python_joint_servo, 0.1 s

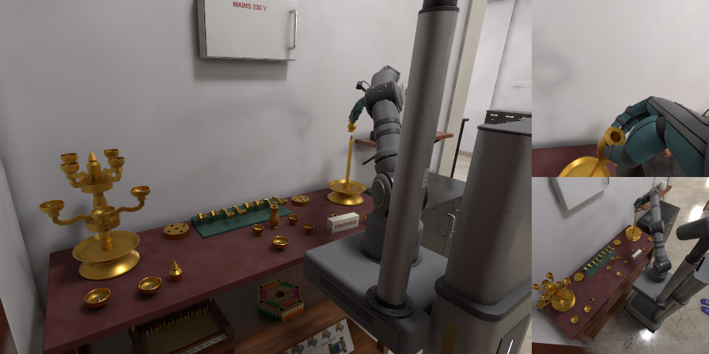R joints 25 35 -38 56 53 66 -18, 526 -335 349, 24 30 -92, 81 -59 1, 20, tips 11 22 104, 20 55 105, 5 54 105. Torso joints 517. Base. Camera -350 631 523, 80 -51 -32, -53 -85 1
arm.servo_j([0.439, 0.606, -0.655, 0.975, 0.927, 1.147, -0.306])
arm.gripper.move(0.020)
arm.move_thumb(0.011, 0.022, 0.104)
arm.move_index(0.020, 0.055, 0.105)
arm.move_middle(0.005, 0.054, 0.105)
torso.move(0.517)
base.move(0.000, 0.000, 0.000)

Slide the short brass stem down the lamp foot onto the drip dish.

arm.servo_j([0.465, 0.626, -0.648, 0.951, 0.941, 1.151, -0.317])
arm.gripper.move(0.006)
arm.move_thumb(0.014, 0.037, 0.100)
arm.move_index(0.019, 0.048, 0.103)
arm.move_middle(0.005, 0.047, 0.102)
